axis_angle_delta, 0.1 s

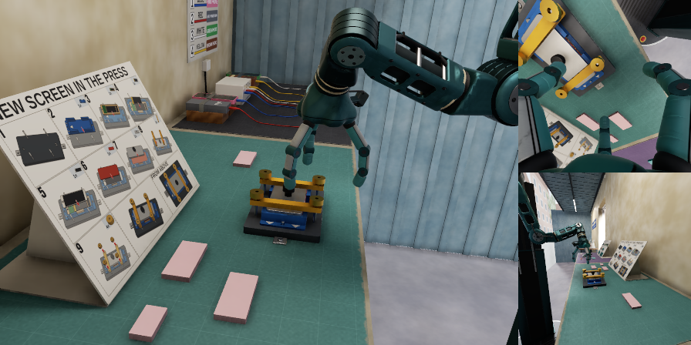R 187 338 126, 1 0 -100, -100 3 -1, 120, tips 0 -68 153, 58 34 153, -61 35 153. Base. Camera -487 620 408, 90 -23 -37, -23 -97 5

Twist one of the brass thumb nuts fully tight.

position: -3.6 1.3 2.5; rotation: -0.03 0.04 1.00 10.1; gripper: 12.5; thumb: 0.0 -0.3 0.0; index: 0.3 0.1 0.0; middle: -0.1 0.1 0.0
